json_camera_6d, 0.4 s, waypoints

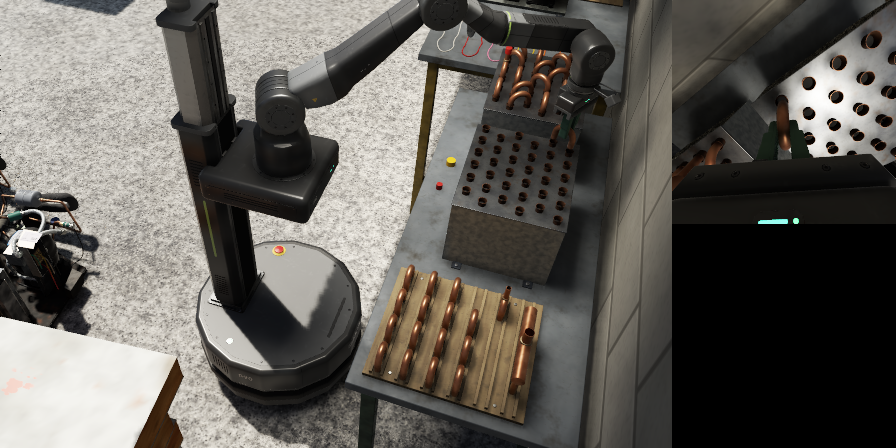R 574 -231 1582, 0 68 73, -76 47 -44, 14. Base. Camera 1254, 0 -68 -73
{"arm": {"position": [0.574, -0.231, 1.582], "rotation": [0.647, 0.558, -0.520, -0.763, 0.471, -0.442], "gripper": 0.014}, "base": [0.000, 0.000, 0.000]}

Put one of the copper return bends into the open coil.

{"arm": {"position": [0.576, -0.224, 1.587], "rotation": [0.646, 0.558, -0.520, -0.763, 0.472, -0.442], "gripper": 0.000}, "base": [0.000, 0.000, 0.000]}
